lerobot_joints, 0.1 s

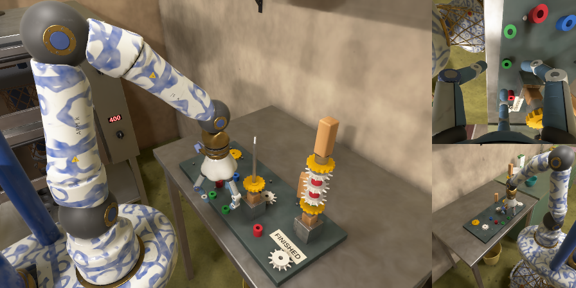R joints -45 5 -48 134 5 41 18, 372 -9 89, 3 -1 -100, 91 -41 3, 68, tips 0 -42 147, 37 21 147, -37 21 147. Torso joints 571. Base. Camera 94 -488 661, 40 71 -58, 85 -52 -5
{"j1.pos": -44.7, "j2.pos": 5.4, "j3.pos": -47.5, "j4.pos": 133.8, "j5.pos": 5.1, "j6.pos": 40.7, "j7.pos": 17.7, "grip.pos": 48, "thumb_x.pos": 0.0, "thumb_y.pos": -41.8, "thumb_z.pos": 146.7, "index_x.pos": 36.8, "index_y.pos": 20.9, "index_z.pos": 146.7, "middle_x.pos": -36.8, "middle_y.pos": 21.4, "middle_z.pos": 146.5, "t1.pos": 571.0, "forward.pos": 0.0, "left.pos": 0.0, "turn_left.pos": 0.0}

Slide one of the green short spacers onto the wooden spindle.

{"j1.pos": -43.1, "j2.pos": 8.8, "j3.pos": -46.6, "j4.pos": 133.8, "j5.pos": 9.6, "j6.pos": 40.4, "j7.pos": 14.7, "grip.pos": 48, "thumb_x.pos": 0.0, "thumb_y.pos": -41.5, "thumb_z.pos": 146.9, "index_x.pos": 36.8, "index_y.pos": 20.9, "index_z.pos": 146.7, "middle_x.pos": -36.8, "middle_y.pos": 21.3, "middle_z.pos": 146.6, "t1.pos": 571.0, "forward.pos": -0.2, "left.pos": 0.1, "turn_left.pos": 0.0}
